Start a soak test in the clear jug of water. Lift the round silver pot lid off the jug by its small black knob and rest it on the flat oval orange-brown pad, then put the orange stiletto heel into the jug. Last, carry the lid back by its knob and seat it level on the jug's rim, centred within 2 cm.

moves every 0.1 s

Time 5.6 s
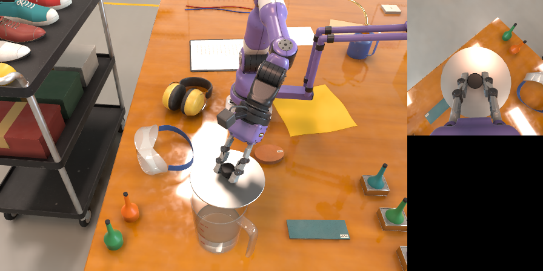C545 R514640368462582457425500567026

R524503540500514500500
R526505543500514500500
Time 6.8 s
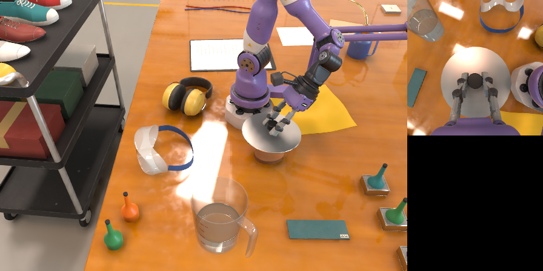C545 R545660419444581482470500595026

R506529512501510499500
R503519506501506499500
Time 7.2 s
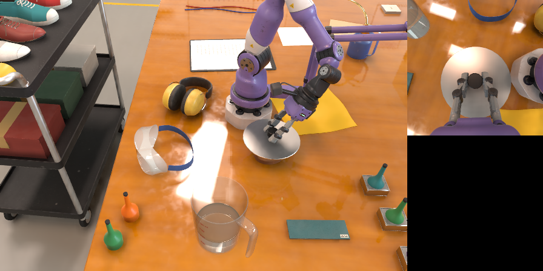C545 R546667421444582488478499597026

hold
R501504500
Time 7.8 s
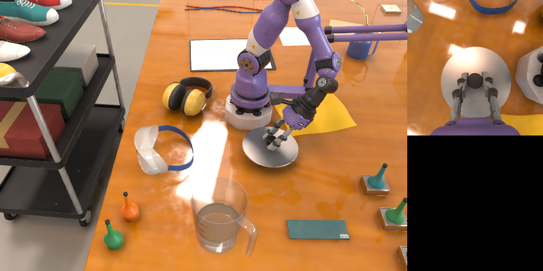C545 R546676421444582488478499597026

R500513501
R500508500
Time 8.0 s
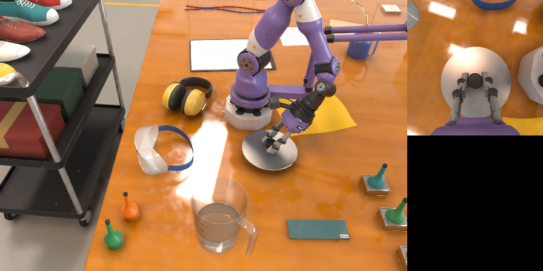C545 R546678422444582488478499597026

R500506500
R501503500
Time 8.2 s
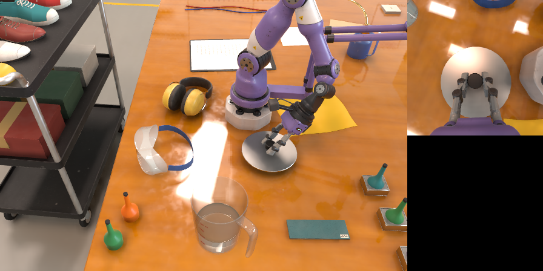C545 R546680421444582488478500597026

hold
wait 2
R499500500500500500526
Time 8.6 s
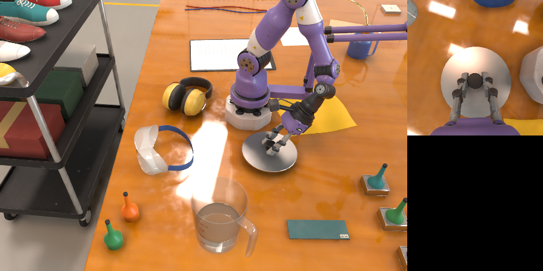C545 R546680421444582488478500597026

hold
R500500500
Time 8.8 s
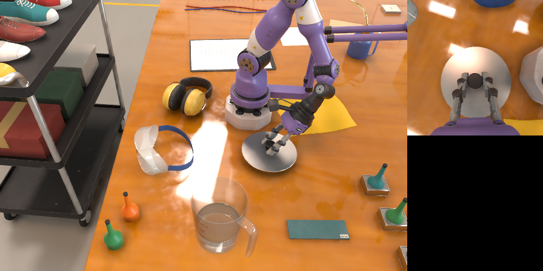C545 R546680421444582487478500597026

hold
hold
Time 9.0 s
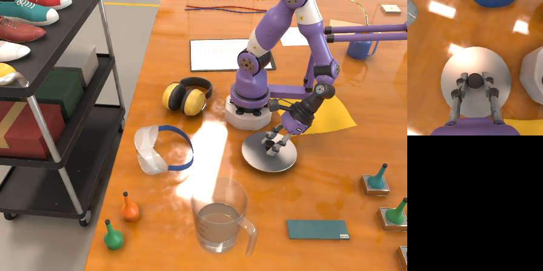C545 R546680421444582487478500597036

hold
hold
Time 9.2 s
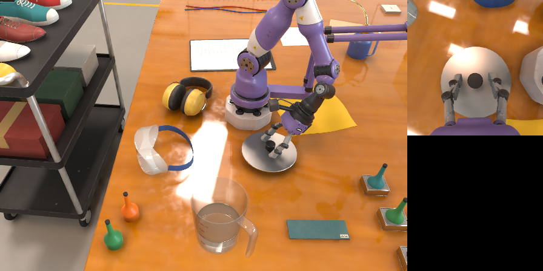C545 R546680421444582488478500597052

hold
R501497500
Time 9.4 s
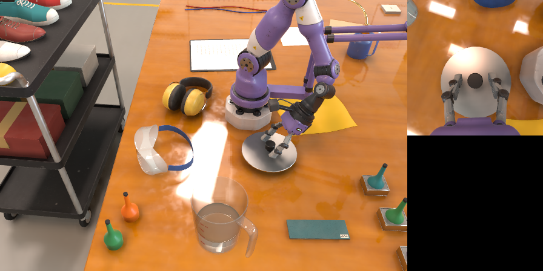C545 R546679421444582488478500597052

R503491501500499500500
R503481500
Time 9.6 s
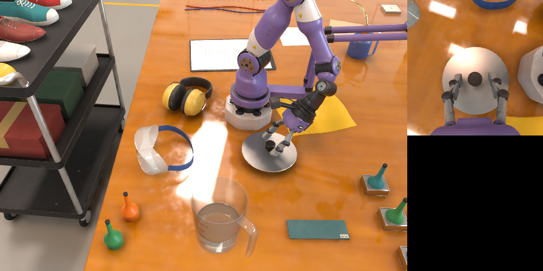C545 R547677422444582487477500597052

R501469497499499500500
R492464494500499500500
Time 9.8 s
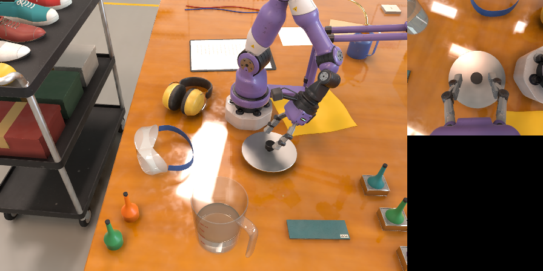C545 R547669421445582486476500597052

R480464490501499500500
R470468485500500500497
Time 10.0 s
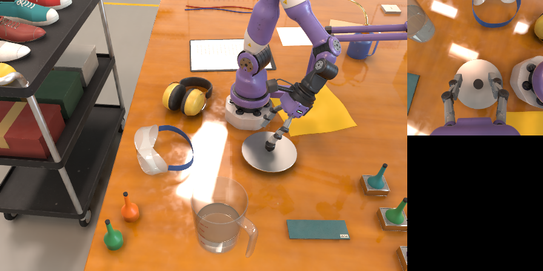C545 R541661418446583486475500597052

R464473481500501501500
R459479479500502501500
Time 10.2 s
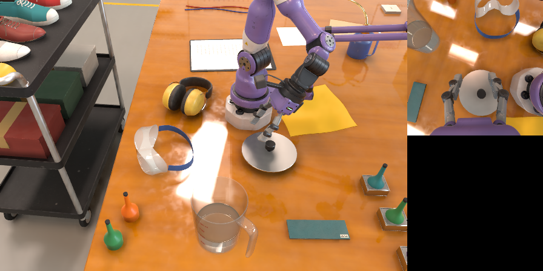C545 R533656414446583488476499597052

R457486478500502501496
R455491478
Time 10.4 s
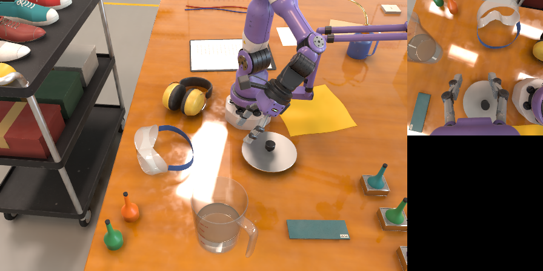C545 R523653409446583489478499598052

R454496478
R455499477499498501500
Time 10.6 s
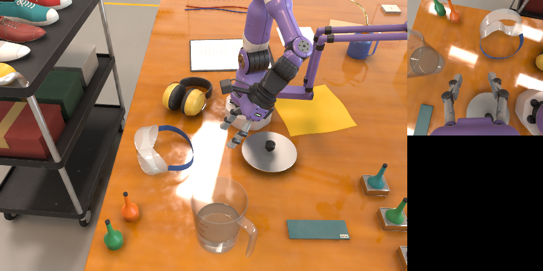C545 R513653404446583489478499597052

R455499477499496501500
R454499477499495501500
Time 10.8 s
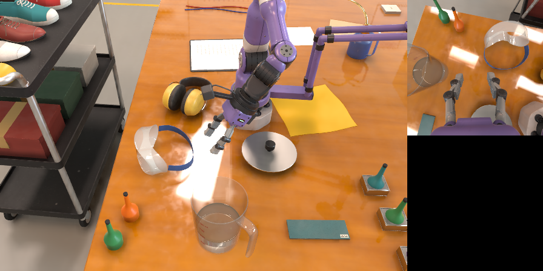C545 R503653399446583487475499597048

R454499476499493500496
R455500476499491500495
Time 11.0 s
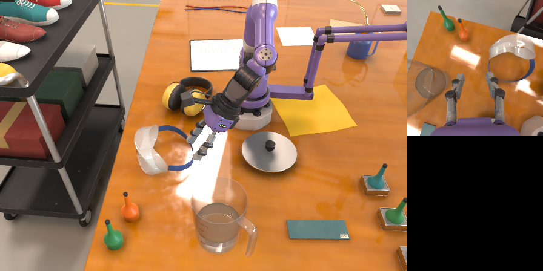C545 R493653393448584484469499595043

R455500477499490501500
R455501477499490501500
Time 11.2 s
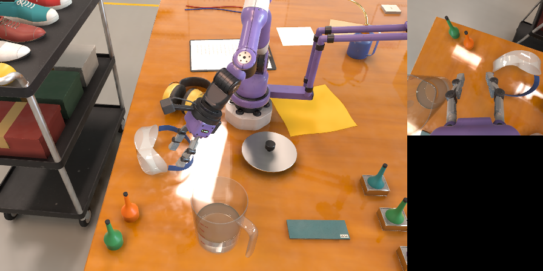C545 R484653388449584480462499593043

R455505476499489500500
R457510476499487500500
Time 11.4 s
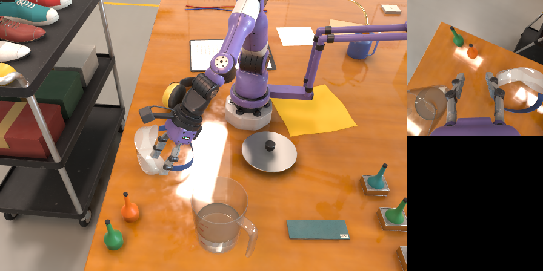C545 R474654383452584476454499589043

R461513478499487501500
R469513483499489501500
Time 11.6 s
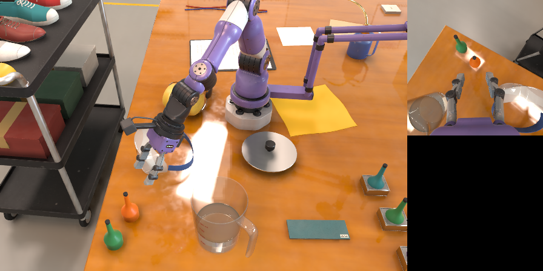C545 R466657378454584472446499584043

R480511488499492501500
R490507494499495500500
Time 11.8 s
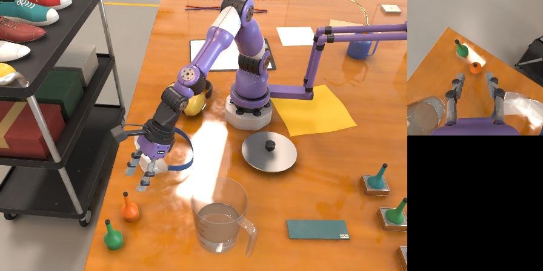C545 R463660376456584469442499581043

R496503498
hold
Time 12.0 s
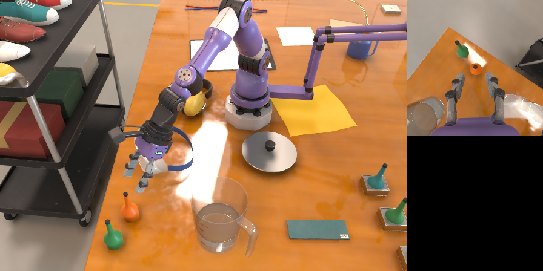C545 R462660376456584468441500581043

hold
R496506498500500500496
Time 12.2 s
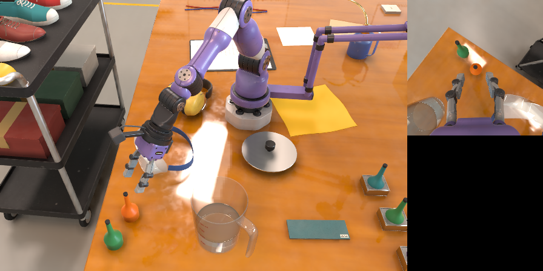C545 R462660376456584468441500581043

R493513495500500500490
R491518494
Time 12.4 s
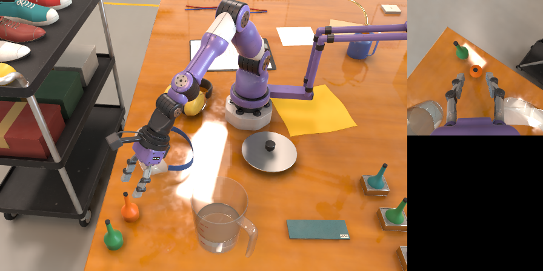C545 R460664375456584468441500581041

R489520494500500501488
R491517494
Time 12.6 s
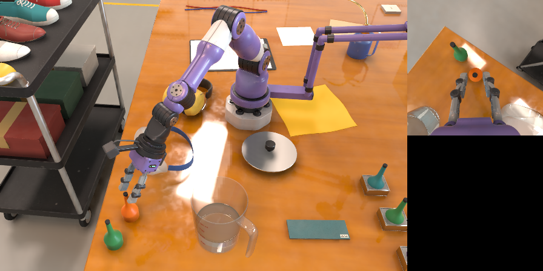C545 R458668373456584469441499581031

R494511496
R497506498
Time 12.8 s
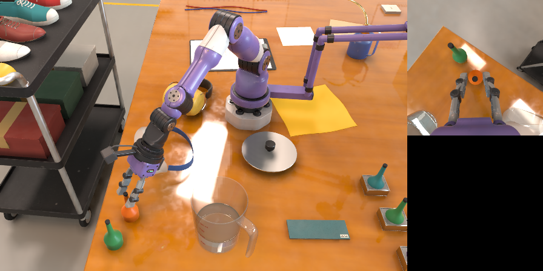C545 R457670372456584468441499581031

hold
R500500500
R500500500500500500469
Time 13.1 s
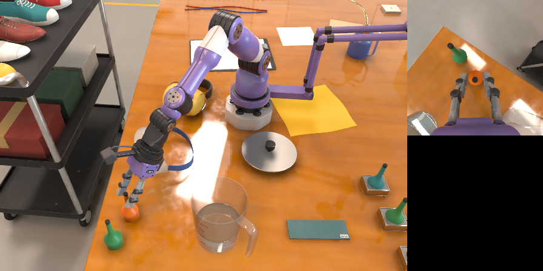C545 R456670372456584468441499581031

hold
hold
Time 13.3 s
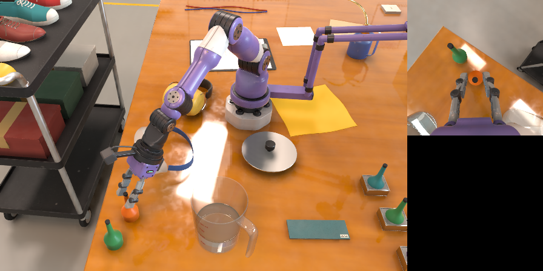C545 R456670372456584468441499581026

hold
hold
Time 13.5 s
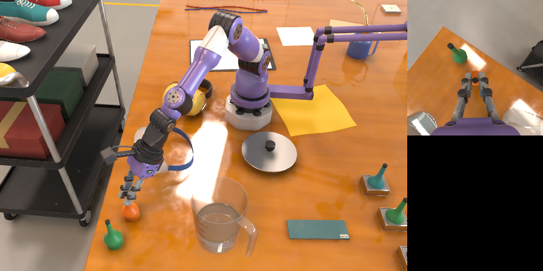C545 R456670372456584468441499581009

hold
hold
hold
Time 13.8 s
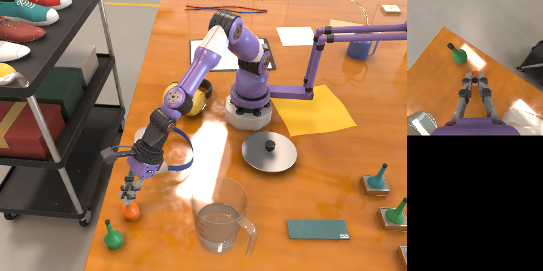C545 R456670372456584468441499581009

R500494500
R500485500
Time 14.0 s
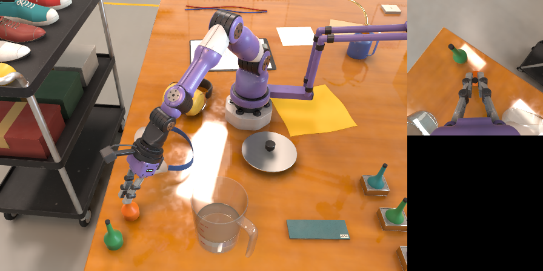C545 R456669372456584468441499581009

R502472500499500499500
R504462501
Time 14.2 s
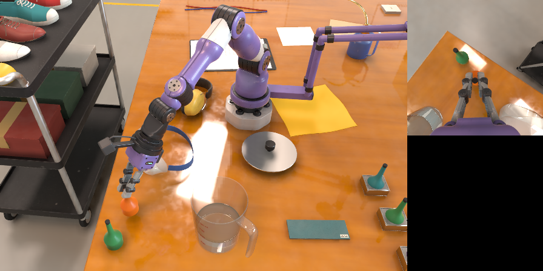C545 R457661372456584468441501581010

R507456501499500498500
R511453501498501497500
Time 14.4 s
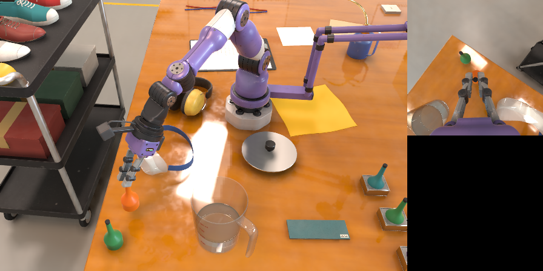C545 R459651373458584467441502581010

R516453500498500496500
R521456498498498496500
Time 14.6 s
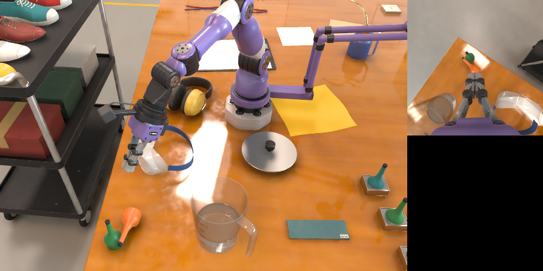C545 R463641373460585465441506581000

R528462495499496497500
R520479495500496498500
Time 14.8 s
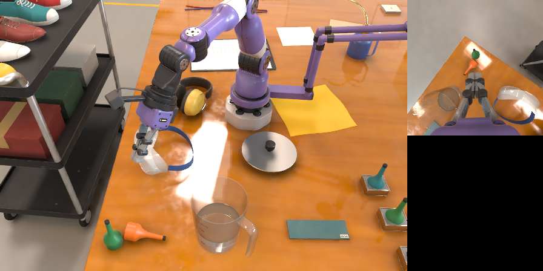C545 R469634372463585463439507579000

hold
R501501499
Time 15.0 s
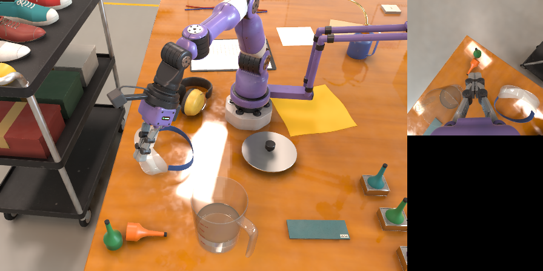C545 R469633371463586463438507578000

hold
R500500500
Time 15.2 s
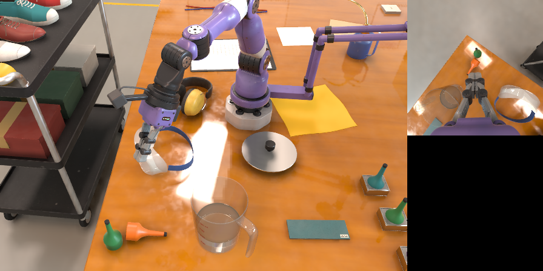C545 R470634371464586463438507578000

hold
R500500500500500500522
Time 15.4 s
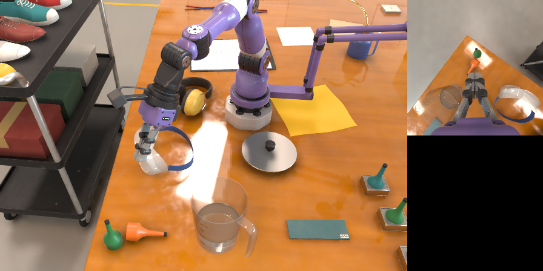C545 R470633371464586463438507578000

R501505498500502499500
R502512496501504497526
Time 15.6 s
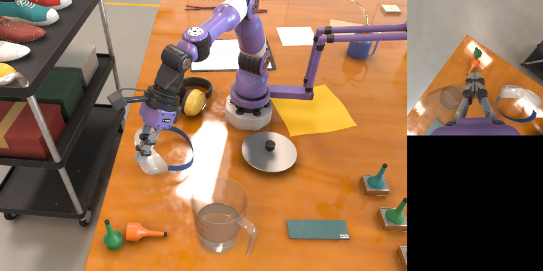C545 R470635371464586464440508580000

R503523492502508495500
R505534488503512493530
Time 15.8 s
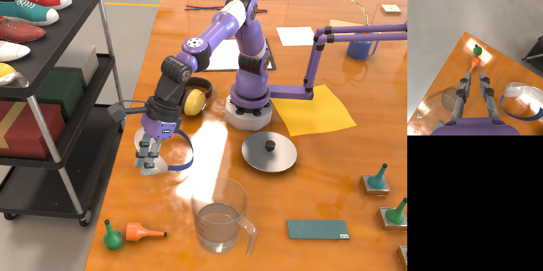C545 R471641369465588468446509584028

R506540486503515492500
R506541485503516492503
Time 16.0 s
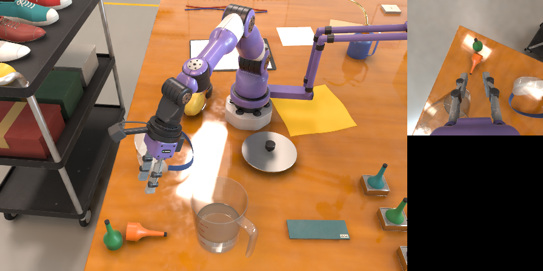C545 R472650365468591475457510590033

R505540486503516493500
R505540486503516494500
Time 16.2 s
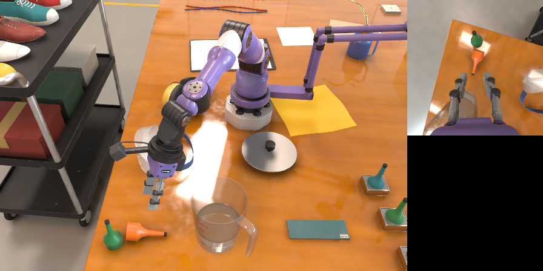C545 R473659362470594481470509595034

R505539489503516494500
R504536492502517494500
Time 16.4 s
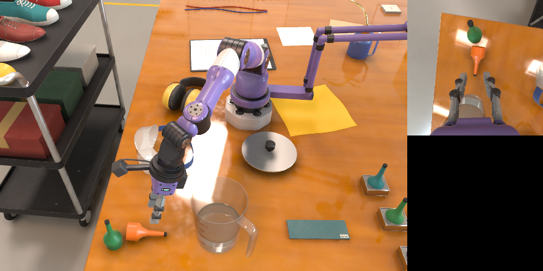C545 R474668360472595487482508598034

R502529495501515495500
R501521498501511496503
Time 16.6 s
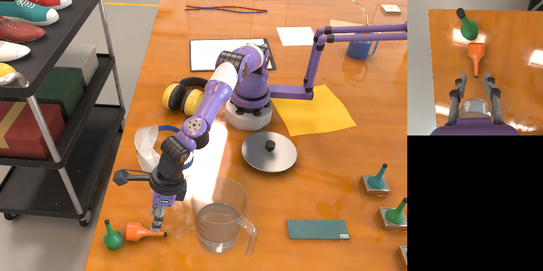C545 R474674359475596491493507600034

R501512499501507497500
hold
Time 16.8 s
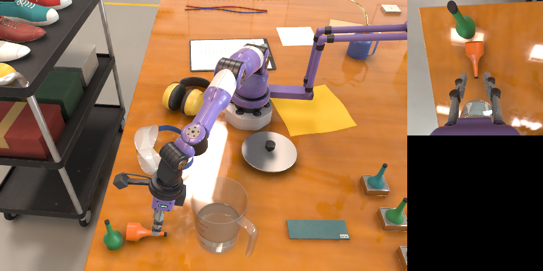C545 R475676359476597493498507600034

R500501500
hold
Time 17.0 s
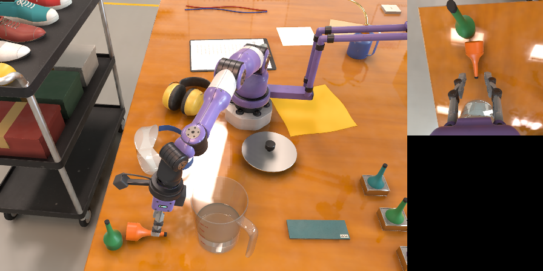C545 R475676359476597493498507600037

hold
hold
R498505500
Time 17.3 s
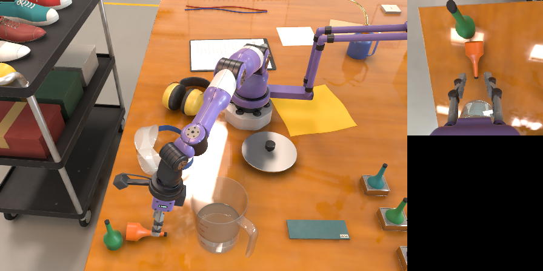C545 R475676359476597493498507600037

R497511499500500500497
R496516499
